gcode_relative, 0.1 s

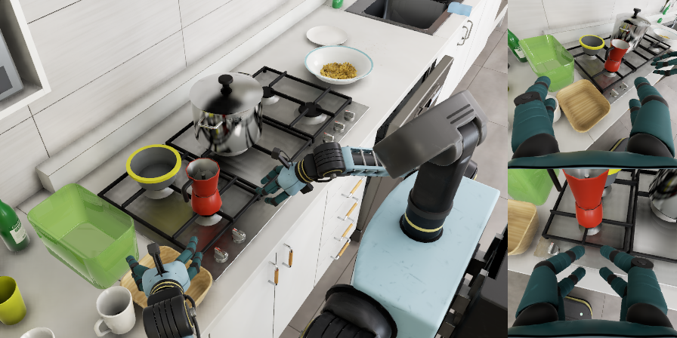R 464 -161 170, 67 16 -72, 22 -97 -1, 20, tips 19 -18 131, 19 18 131, -19 18 131, -19 -18 131. L 469 203 275, 67 -59 -44, -62 -78 10, 112, tips 19 66 131, 19 -66 131, -19 -66 131, -19 66 131. Camera -15 560 1067, 43 -59 -69, -81 -58 -1

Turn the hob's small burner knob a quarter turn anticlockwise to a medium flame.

T1 G91 G1 X1.7 Y2.2 Z2.8 A0.1 B-0.4 C0.4 S21.4
